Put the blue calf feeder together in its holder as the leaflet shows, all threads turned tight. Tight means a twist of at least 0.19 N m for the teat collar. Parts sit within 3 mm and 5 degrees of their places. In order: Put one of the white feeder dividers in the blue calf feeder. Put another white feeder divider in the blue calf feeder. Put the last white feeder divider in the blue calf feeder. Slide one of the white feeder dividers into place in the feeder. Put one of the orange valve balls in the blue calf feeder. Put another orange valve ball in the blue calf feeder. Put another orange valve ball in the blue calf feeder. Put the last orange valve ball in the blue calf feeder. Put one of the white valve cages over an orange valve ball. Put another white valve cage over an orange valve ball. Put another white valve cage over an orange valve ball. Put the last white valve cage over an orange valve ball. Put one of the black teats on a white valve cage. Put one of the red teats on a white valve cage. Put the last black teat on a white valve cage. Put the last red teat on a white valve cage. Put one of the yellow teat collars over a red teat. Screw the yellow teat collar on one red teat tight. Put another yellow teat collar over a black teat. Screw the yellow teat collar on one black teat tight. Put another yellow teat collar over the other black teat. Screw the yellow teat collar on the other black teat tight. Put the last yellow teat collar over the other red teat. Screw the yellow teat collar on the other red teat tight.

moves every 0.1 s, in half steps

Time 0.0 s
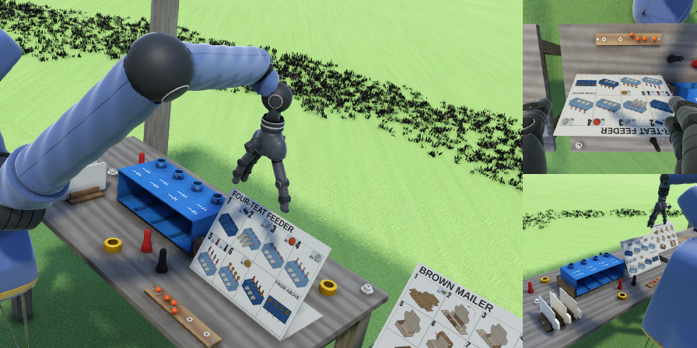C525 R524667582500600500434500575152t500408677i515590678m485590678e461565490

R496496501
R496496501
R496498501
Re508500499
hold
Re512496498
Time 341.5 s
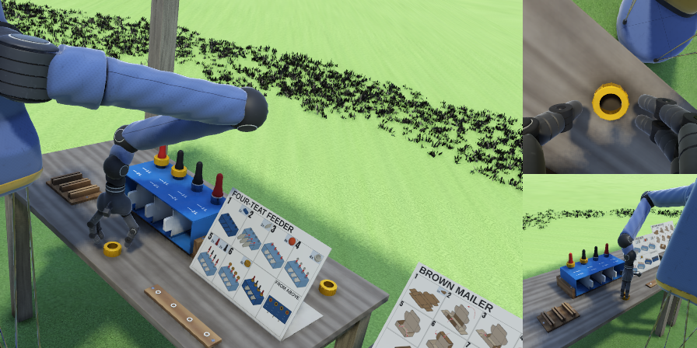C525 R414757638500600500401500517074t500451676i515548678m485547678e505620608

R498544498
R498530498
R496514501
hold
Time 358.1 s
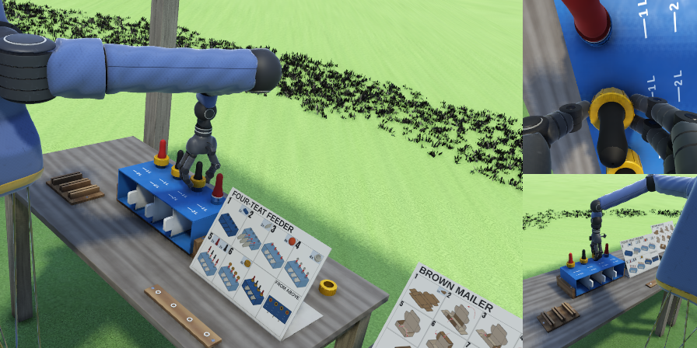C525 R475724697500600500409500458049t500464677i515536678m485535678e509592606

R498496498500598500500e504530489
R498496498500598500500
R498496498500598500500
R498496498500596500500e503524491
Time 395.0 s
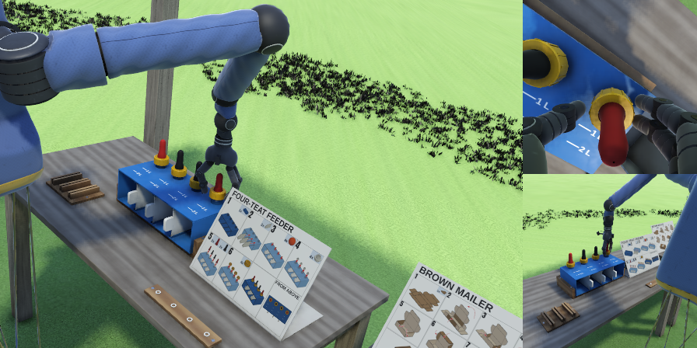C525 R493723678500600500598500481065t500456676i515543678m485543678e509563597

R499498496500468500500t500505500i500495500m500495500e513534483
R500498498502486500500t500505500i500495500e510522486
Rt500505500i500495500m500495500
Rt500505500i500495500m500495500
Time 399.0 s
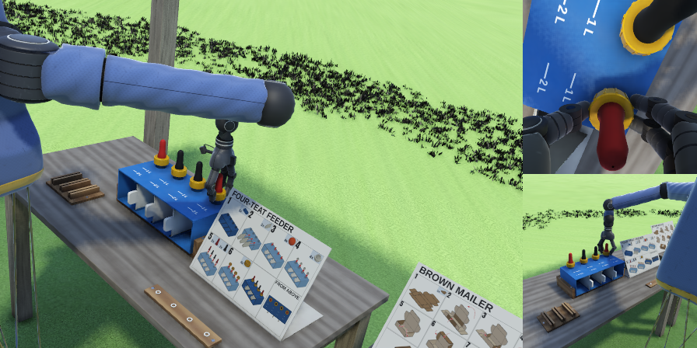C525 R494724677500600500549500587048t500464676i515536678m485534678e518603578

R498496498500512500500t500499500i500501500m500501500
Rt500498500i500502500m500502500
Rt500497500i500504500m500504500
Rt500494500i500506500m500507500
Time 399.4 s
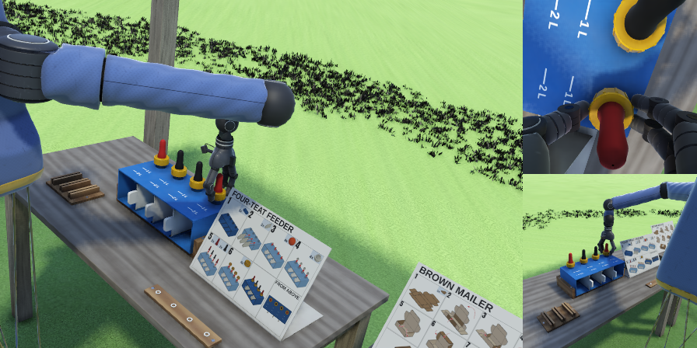C525 R494724677499600500553500585053t500462677i515539678m485537678e518603578

Rt500494500i500506500
Ri500503500
hold
R496496501500490500500
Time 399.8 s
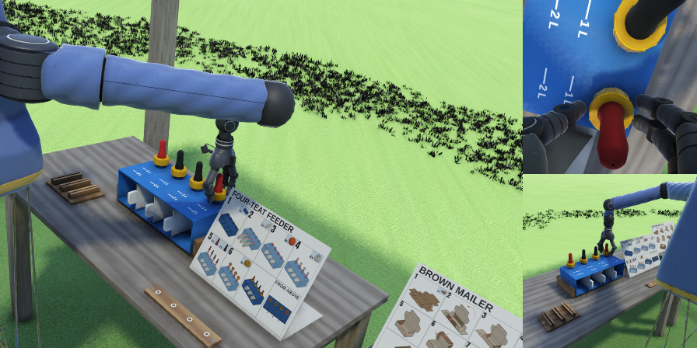C525 R494724677499600500553500585064t500456676i515543678m485542678e518603578

R496496501500472500500m500501500
R498496500500450498500
R500496500500426498500e499488506
R498496500500410500500
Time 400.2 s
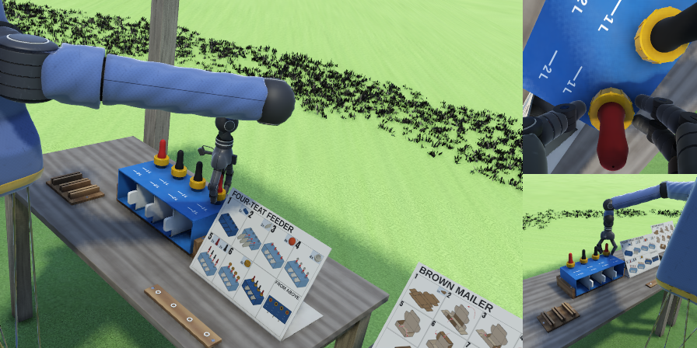C525 R494724677500600500519500598064t500456676i515543678m485543678e518601579

R498496500500404500500e499480508
R498498500500404500500
R498496502500404500500e498480511
R498496500500404500500
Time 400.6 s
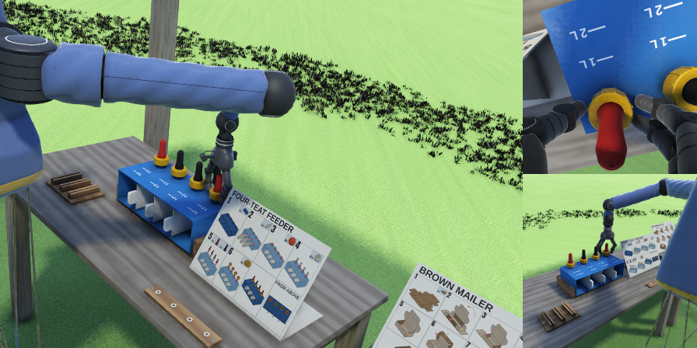C525 R495724678500600500448500586064t500456676i515543678m485543678e518597581

R498496502500404500500
R496498501500404500500e498484513
R496496501502404500500
R496496501502404500500e497476509
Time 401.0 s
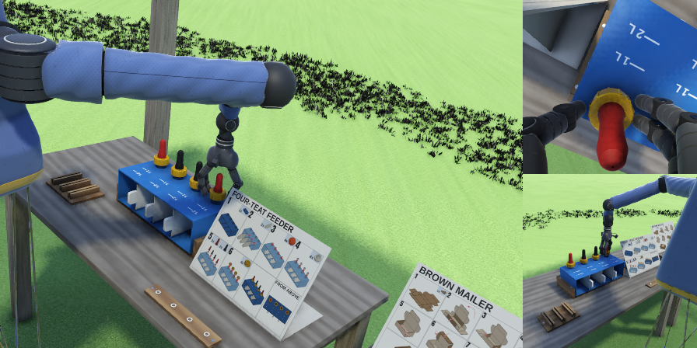C525 R495724678499600500404499529064t500456676i515543678m485543678e518592583

R496496501500404498500
R496496503500404498500
R496496501500404500500
R496496499500402500500e496478511
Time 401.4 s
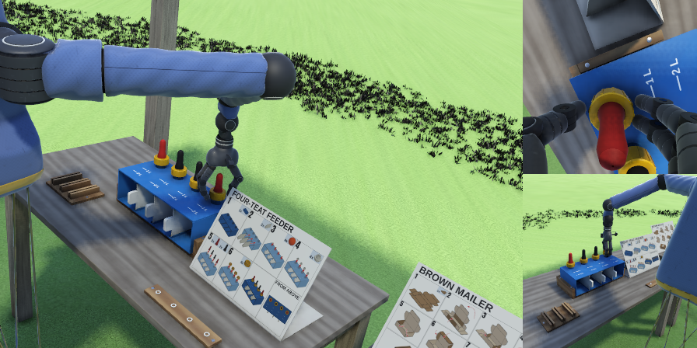C525 R494724678500600500410500457064t500456676i515543678m485543678e517587585

R494496501500404500500
R494496499500404500500
R494498499500404500500e496478511
R496498499500404500500
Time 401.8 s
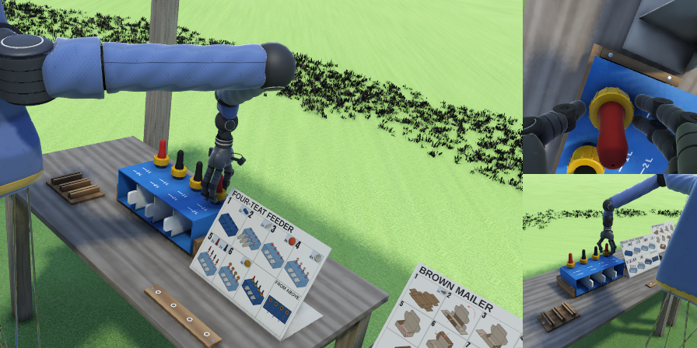C525 R494724678500600500462500408064t500456676i515543678m485543678e515582588

R496496499502404500500e493474516
R495498497500404498500
R496494499500404498500
R495496497500404500500
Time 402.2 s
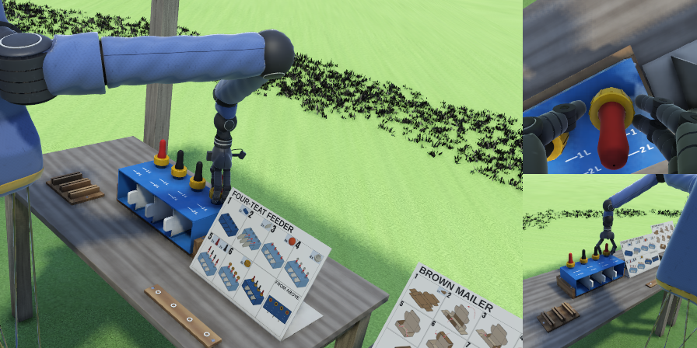C525 R493724678500600500533499406064t500456676i515543678m485543678e514575591

R497496496500404500500e492476514
R497498496500402500500
R498496498500400500500e489472518
R498496498500406500500
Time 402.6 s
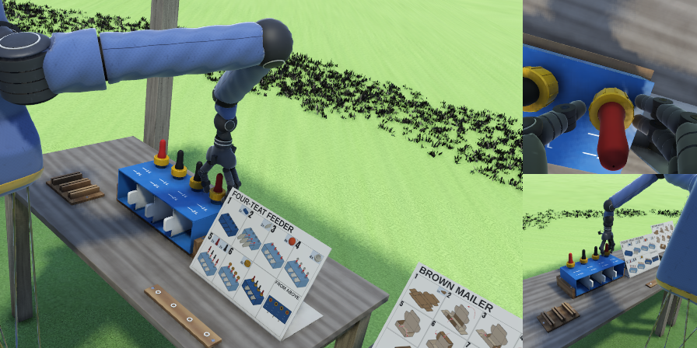C525 R494724678500600500588500453064t500456676i515543678m485543678e512569594

R498496498500424500500e502506498
R497496496500448500500t500505500i500495500m500495500e511534484
R499498496500472500500e513538481
R498498498500486500500t500505500i500495500m500495500
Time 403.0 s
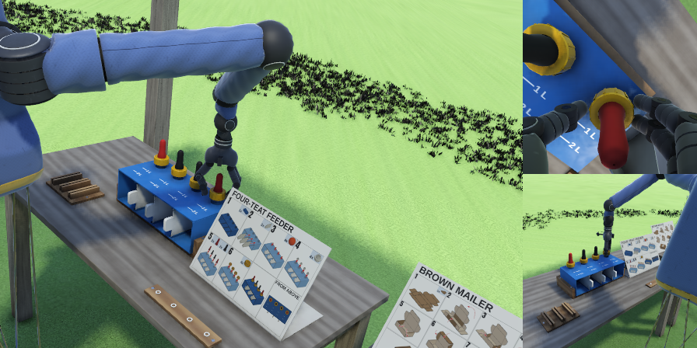C525 R494724677500600500600500494058t500459677i515540678m485540678e513571592

Rt500505500i500495500m500495500
Rt500505500i500495500m500495500
Rt500505500i500499500m500495500
Rt500499500m500499500
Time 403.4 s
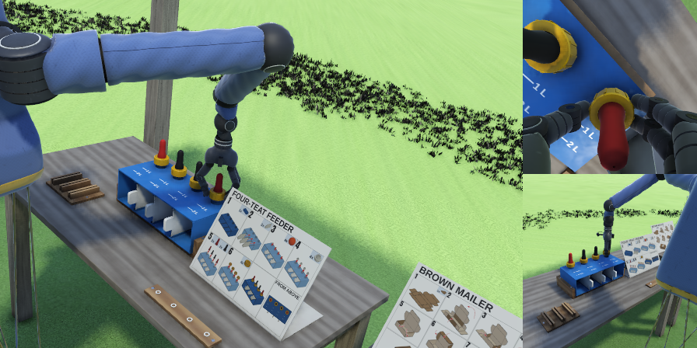C525 R494724677500600500600500496051t500464677i515538679m485536678e513572592

Rt500505499i500495499m500496499
R498496500500504500500t500510497i500490498m500492498e505518493
R496496501500520500500t500515496i500487497m500489497e508532488
R496496501500542500500
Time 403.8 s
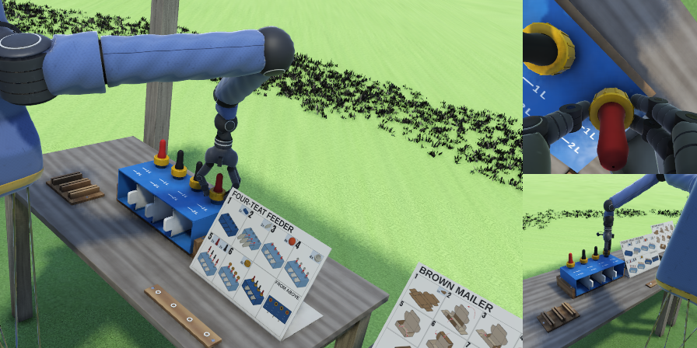C525 R494724677500600500600500493049t500464676i515537678m485535678e514575591

R496496501500568500500m500489498
R496496503500588500500
R496496503500596500500
R496496503500598500500e506528489
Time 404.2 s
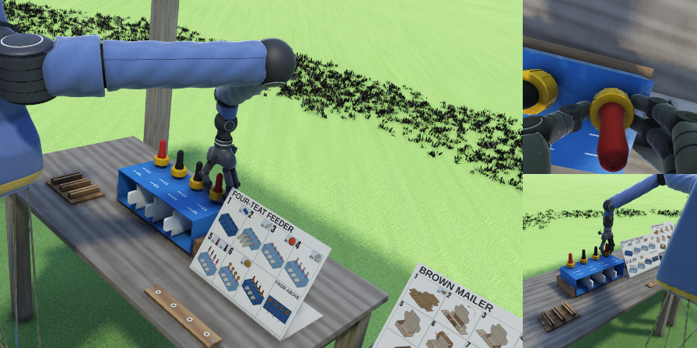C525 R493724678500600500576500435048t500465676i515537678m485534678e515581588

R498496502500598500500
R498496502500598498500
R498496500500598498500e505528491
R498496500502596500500
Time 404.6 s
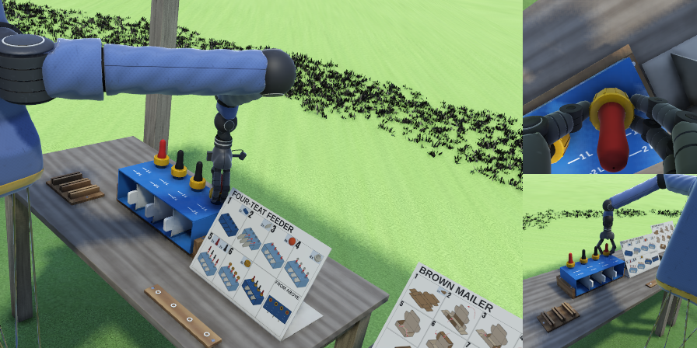C525 R494724678500600500512500401048t500465676i515537678m485534678e516586586

R498496500500596500500
R498496500500596500500
R498496500500596500500e503520495
R500496500500592500500
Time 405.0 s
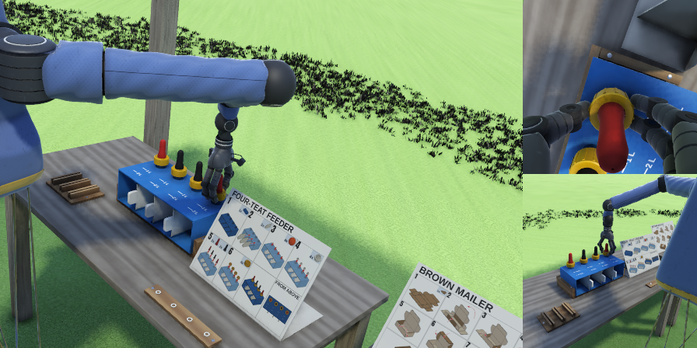C525 R494724678500600500450500413048t500465676i515537678m485534678e517592584

R498496500500588500500
R498496498500588500500e502508500
R500496498500594500500
R498494498500596500500
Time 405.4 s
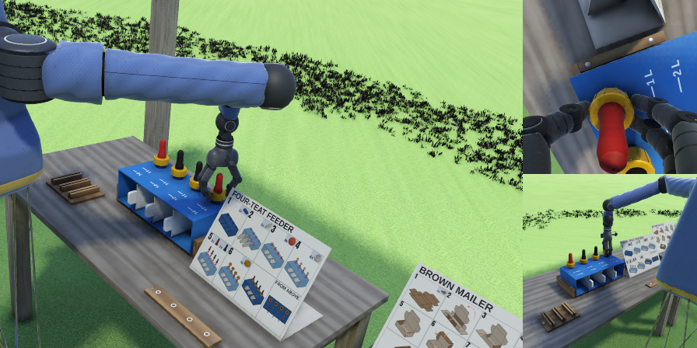C525 R494724678500600500404500473048t500465676i515537678m485534678e518594582

R498496498500598500500e501524496
R498496498500598500500
R498494498500596500500
R497496496500596500500e501518494
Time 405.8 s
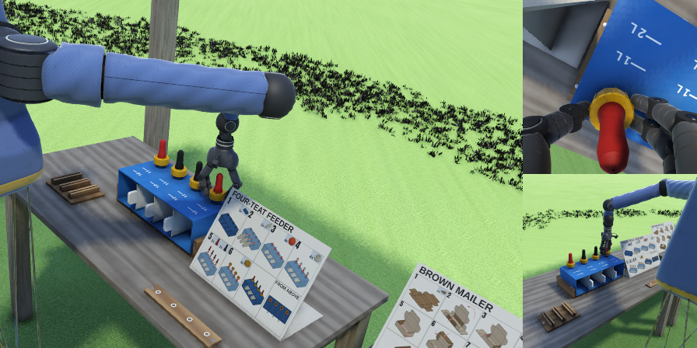C525 R495724678500600500411500545048t500465676i515537678m485534678e518599580

R497496496500596500500
R495496497500598500500
R496496499500596500500
R495496497500596500500e499520496
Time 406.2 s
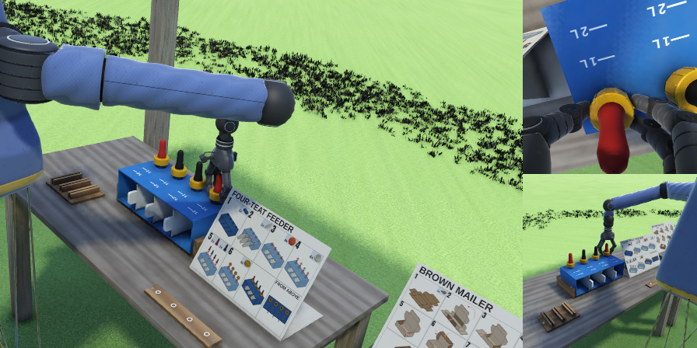C525 R495724678500600500456500590048t500465676i515537678m485534678e518604578

R496496499500596500500
R496496499500596500500
R496496499500588500500e500506498
R496496499500568500500e500478510
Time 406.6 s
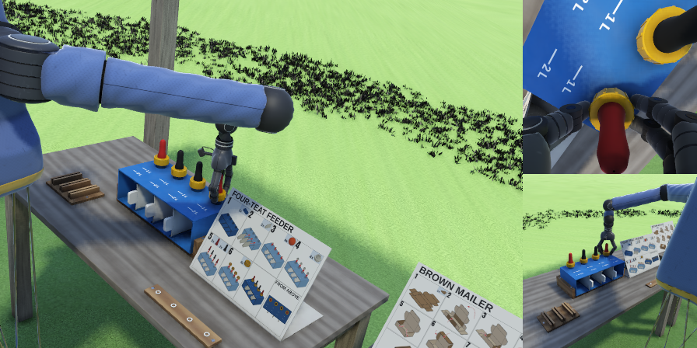C525 R494725677500600500533500595048t500465676i515537678m485534678e518606578

R496496499500544500500t500508499i500493499m500494499e500468512
R496494501500524500500t500501500i500499500m500499500
R496494501500512502500t500499500i500501500m500501500
Rt500498500i500503500m500503500
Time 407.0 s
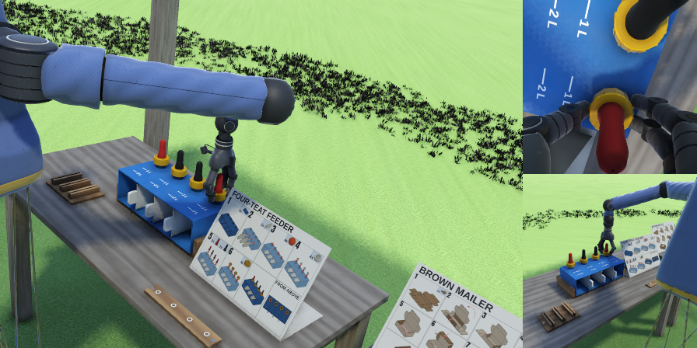C525 R494724677500600500553500585050t500463677i515537678m485535678e518602579

Rt500497500i500504500m500504500
Rt500493500i500507500m500508500
R498498498i500504500m500506500
R498498498
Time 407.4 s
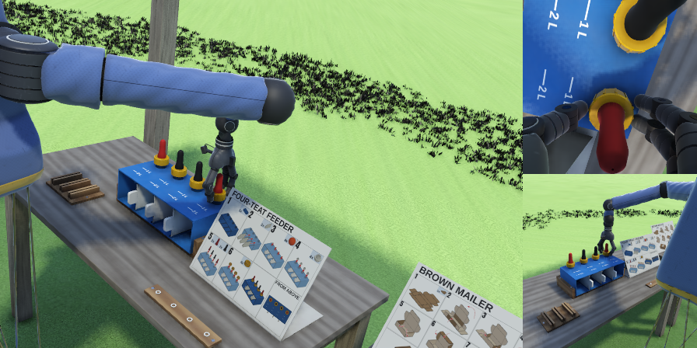C525 R494724677499600500554500584062t500457677i515543678m485541678e518602579

hold
R498498498
hold
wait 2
R498498498500480498500
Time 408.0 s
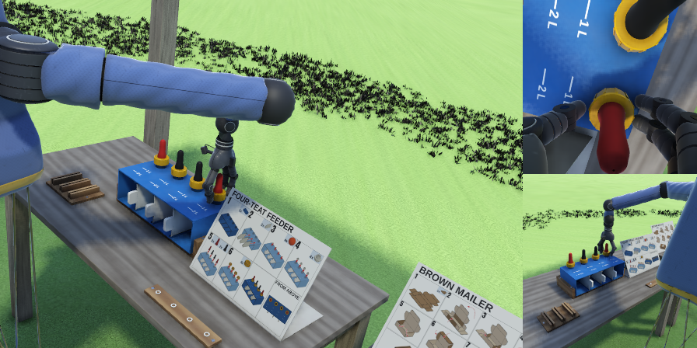C525 R494725677499600500552500585064t500456677i515543678m485543678e518602579

R498498500500458498500
R498496500500434500500e499488506
R498496500500414500500
R498496500500406500500e499484506
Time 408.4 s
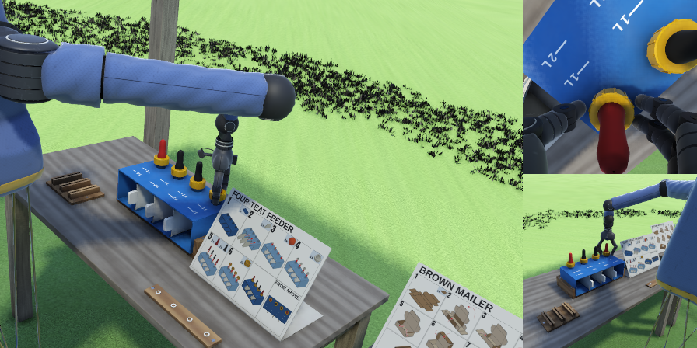C525 R494725677500600500500500600064t500456677i515543678m485543678e518600580

R498496500500402500500
R498496500500402500500e498482513
R498496502500402500500
R498496502500404500500e500478514
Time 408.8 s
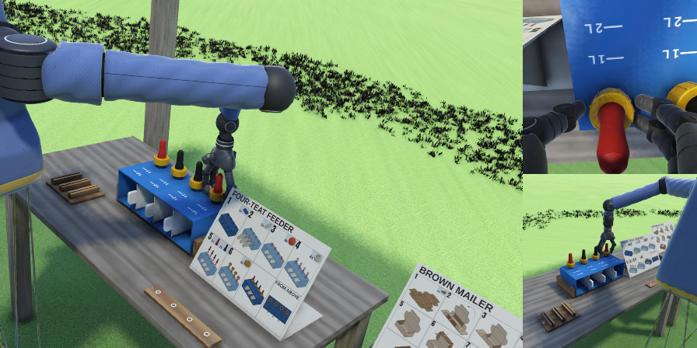C525 R495725678500600500440500580064t500456677i515543678m485543678e518595582

R496498501500404500500
R496496503502402500500
R496498501500402500500e496482513
R496496501500404500500
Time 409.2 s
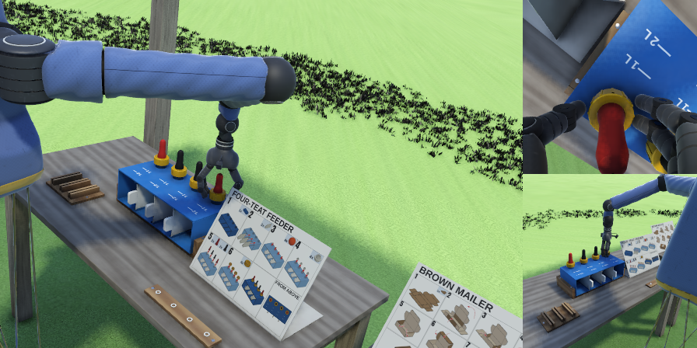C525 R495725678500600500400500509064t500456677i515543678m485543678e517590584

R496494503500406498500e498476511
R496496501502404498500
R494496501500402500500e495476515
R494498499500404500500
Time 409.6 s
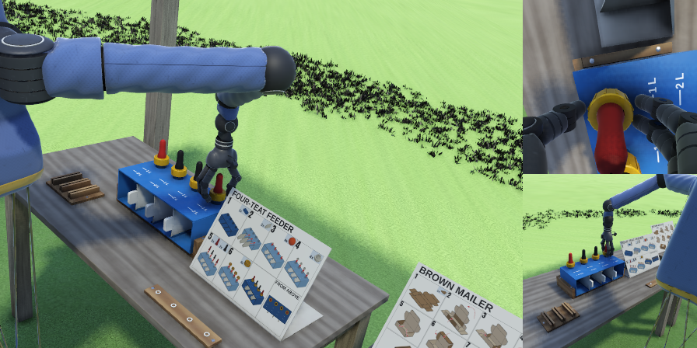C525 R494725678500600500420500440064t500456677i515543678m485543678e516585587

R496494501500404500500e493476517
R495498497500404500500
R496496501500404500500
R494498499500404500500e493476516
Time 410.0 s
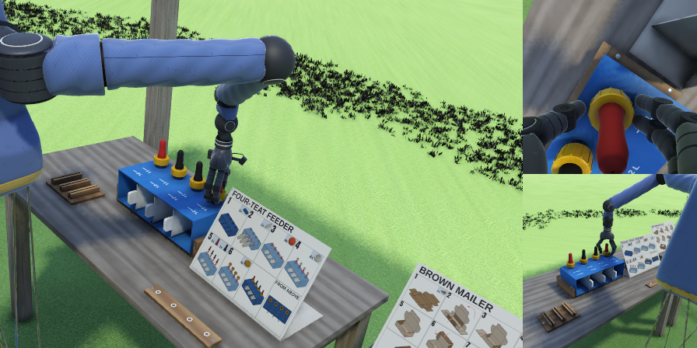C525 R494725678500600500481500402064t500456677i515543678m485543678e515579590

R496496499500404500500
R495496497500404500500
R495496497500404500500e491474516
R496496499502404500500
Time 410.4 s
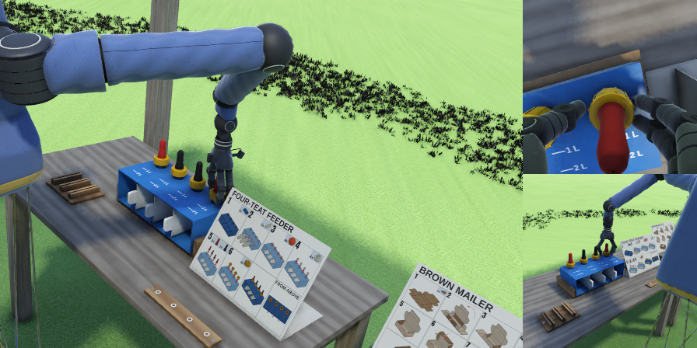C525 R493725678500600500543500410064t500456677i515543678m485543678e513572593

R497496496502400500500
R497496496500398500500e487470520
R497496496500400498500
R498496498500418498500e495496509
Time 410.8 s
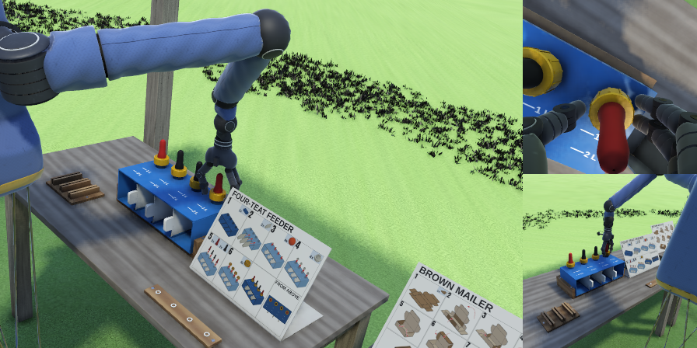C525 R494724678500600500594500465064t500456677i515543678m485543678e510565597

R498498498500442500500t500503500i500497500m500497500e510530488
R498498498500464500500t500505500i500495500m500495500e515532479
R499498496500482500500t500505500i500495500m500495500e511528484
R498496498500494500500t500505500i500495500m500494500
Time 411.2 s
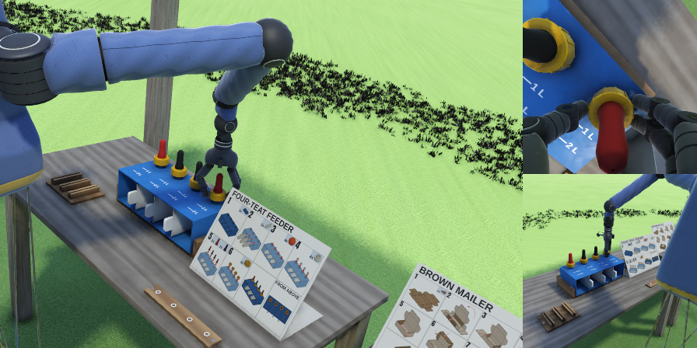C525 R494725677500600500600500496056t500460677i515539678m485538678e512570594

Rt500505500i500495500m500494500
Rt500505500i500495500m500494500
Rt500501500i500499500m500494500
Rt500504499i500496499m500496499
Rt500509498i500492498m500493498
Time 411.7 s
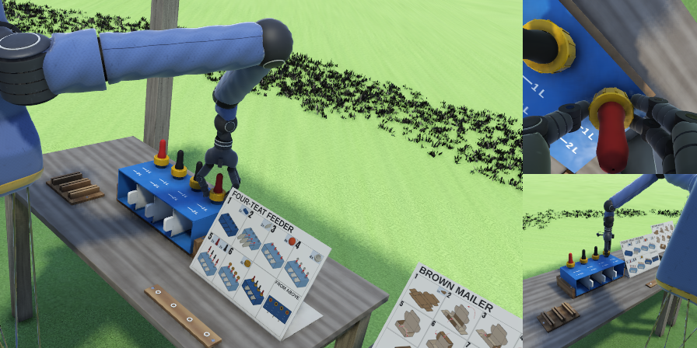C525 R494724677500600500600500496050t500463677i515537679m485534679e512570594

R496498501500516500500t500515496i500488497m500489497e508532490
R496498501500536500500e519558470
R496498501500562500500t500514496i500487497m500488497
R496498501500586500500
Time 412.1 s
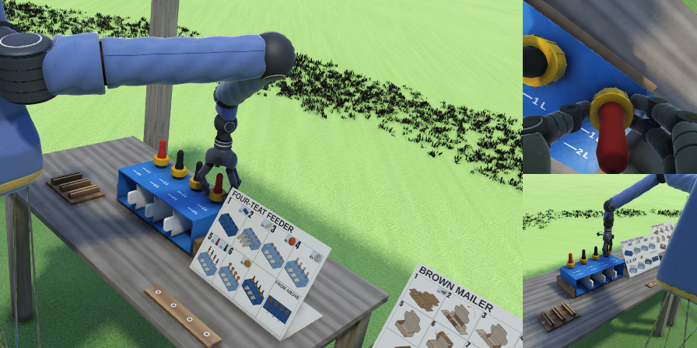C525 R494725677500600500595500469048t500465676i515536678m485534678e515578590

R496498503500596500500
R496496503500602500500
R498496502500600500500
R498498502500600500500
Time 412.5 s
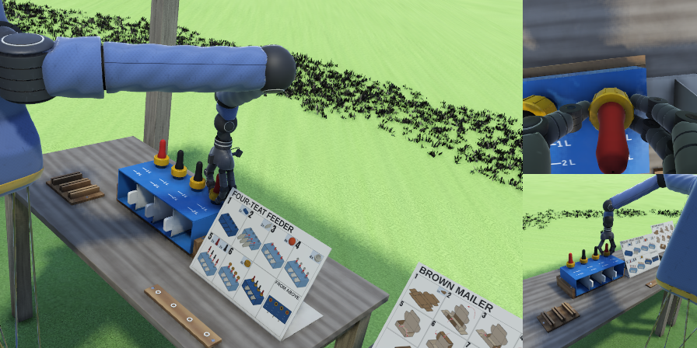C525 R494725678500600500549500413048t500464676i515536678m485534678e516585587

R498496502500600500500e505526491
R498496500500598500500
R498496500500598498500
R500496500500600498500
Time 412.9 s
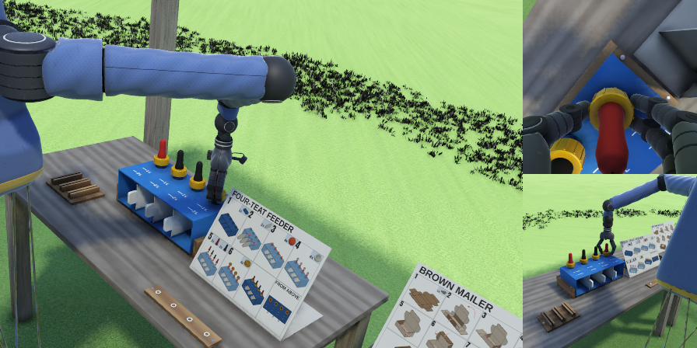C525 R494725678500600500477500403048t500464676i515536678m485533678e517590585

R500496500500600500500e503526493
R500496500500592500500
R500496498500588500500e502506500
R500496498500590500500
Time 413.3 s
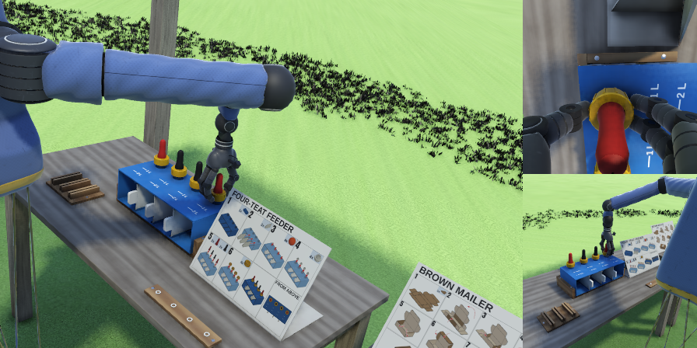C525 R494725678500600500418500442048t500464676i515536678m485534678e517594583

R500496498500594500500
R500496498500596500500e501524496
R499496496500594500500
R497496496500596498500
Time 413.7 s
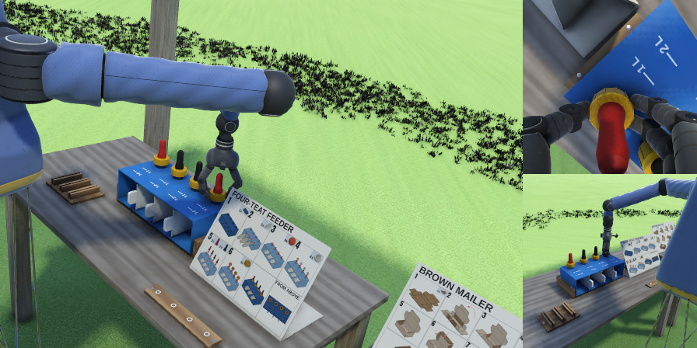C525 R495725678499600500401499511048t500465676i515536678m485534678e518598581

R497496496500594500500e501518494
R497496496500596500500
R497496496500596500500
R497496496500596500500
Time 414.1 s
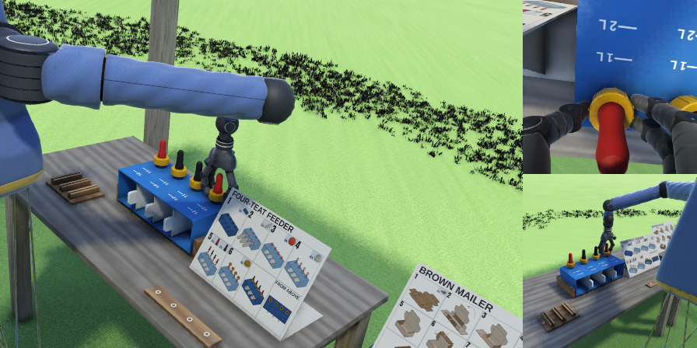C525 R495725678500600500433500574048t500464676i515536678m485534678e518602579

R497498496500594500500e499518496
R495498497500594500500
R495496497500586500500e499494506
R495496497500576500500e499488508
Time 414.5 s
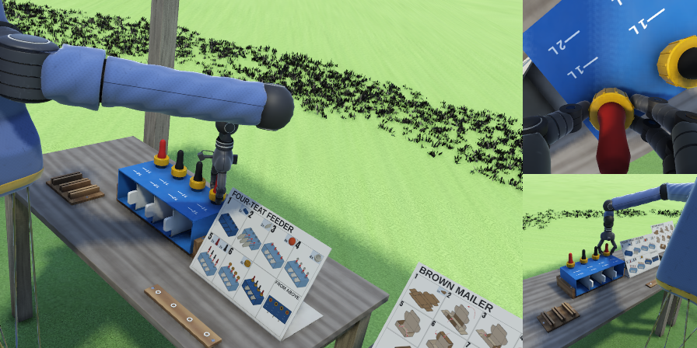C525 R495725677500600500496500600048t500465676i515536678m485534678e518604578

R496496499500564500500
R496496499500556500500
R496496499500546500500e500508498
R496496499500540500500
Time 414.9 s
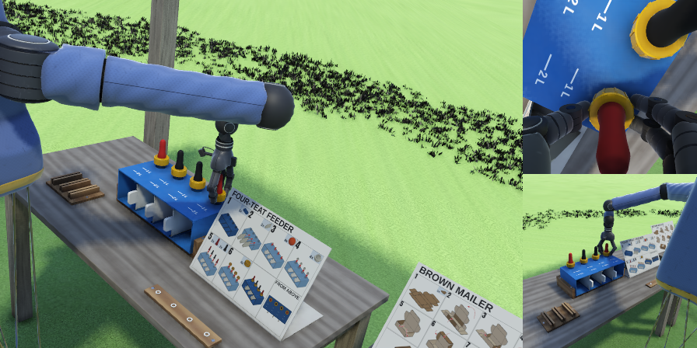C525 R494725677500600500534500594048t500465676i515536678m485534678e518605578

R496496499500532500500
R496496499500526500500
R494496501500516500500
R494496501
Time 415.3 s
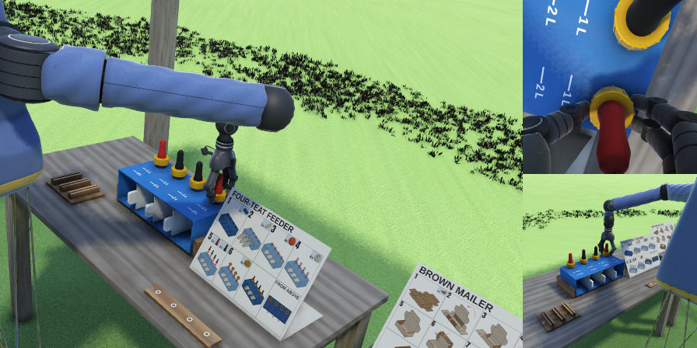C525 R495725677500600500554500584047t500465676i515536678m485534678e518606577

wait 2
Rt500508499i500493499m500494499
Rt500501500i500499500m500499500
Rt500499500i500501500m500501500
Rt500498500i500503500m500503500
Rt500497500i500504500m500504500
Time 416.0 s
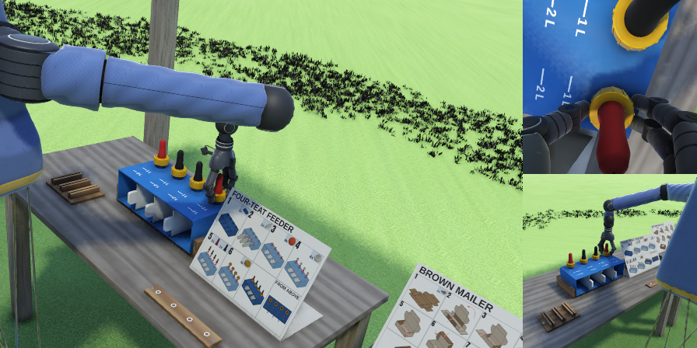C525 R494725677500600500554500584052t500462677i515538678m485536678e518606578

Rt500493500i500507500m500508500
Rt500487500i500509500m500511500
Rt500491500i500507500
hold
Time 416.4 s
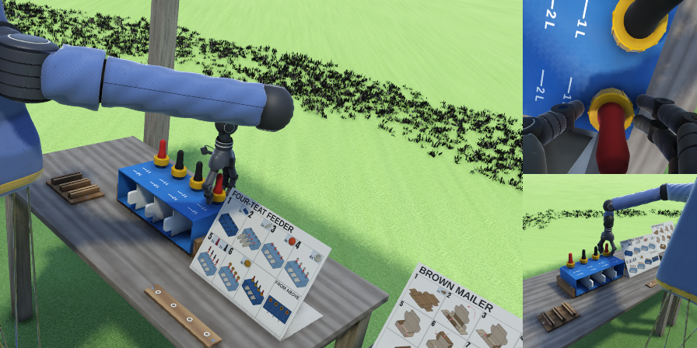C525 R494725677500600500555500584071t500452677i515546678m485546678e518606578

hold
R496490499e501486504
R496476499e501464508
R498450500e502458502
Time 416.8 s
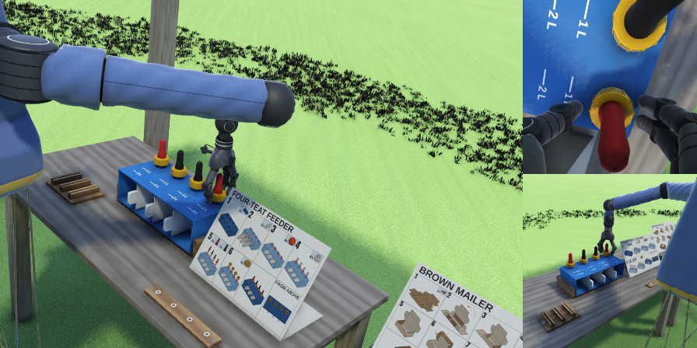C525 R494724677500600500555500584074t500451677i515547678m485547678e518602578

R496424501e503458495
R493408495e504454487
R488400488
R480400481t500497500i500503500m500503500
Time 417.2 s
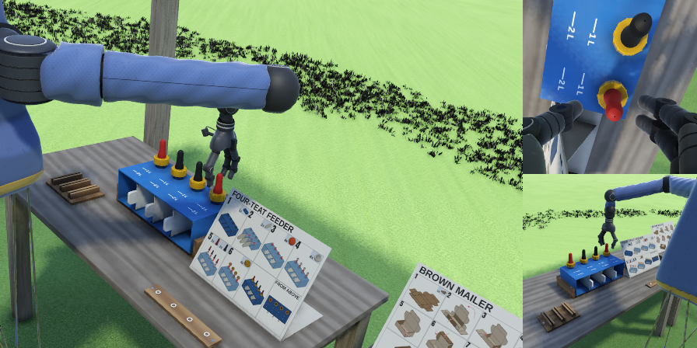C525 R494708676500600501555499584074t500451677i515547678m485548678e519591575

R466410467
R452426456e503452471
R442446445e498428476
R444466449e496426478
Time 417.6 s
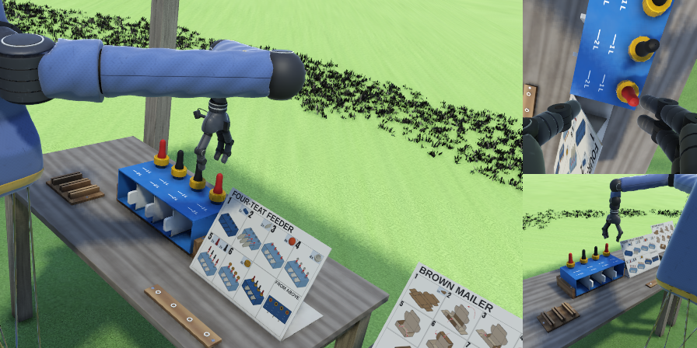C525 R486690669500600501555499584079t500449677i515550678m485550678e520579569

R456482459e495444485
R473490474e496464490
Re499486494
hold
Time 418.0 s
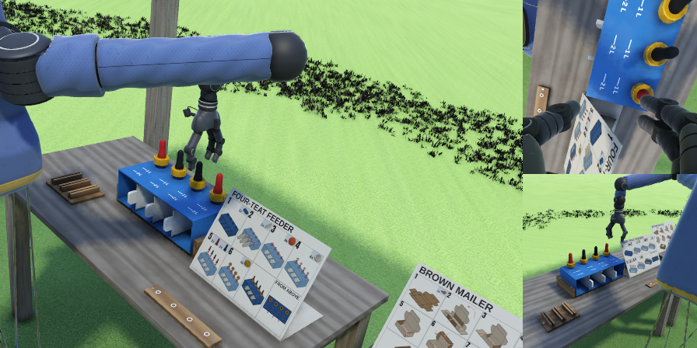C525 R478687661500600501555499584079t500448677i515550678m485550678e519570566

hold
hold
hold
hold
R494496499
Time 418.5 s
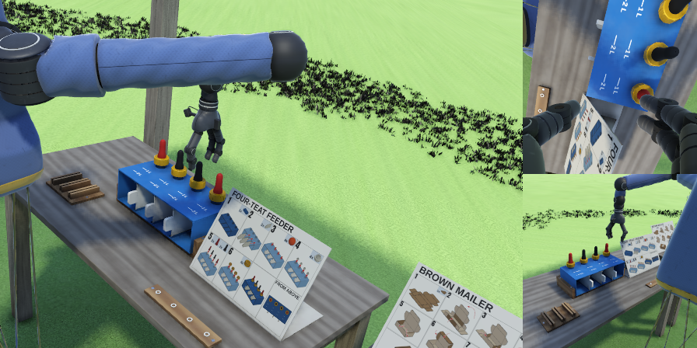C525 R478687661500600500555500584079t500448677i515550678m485550678e519570566

hold
R494496501
hold
hold
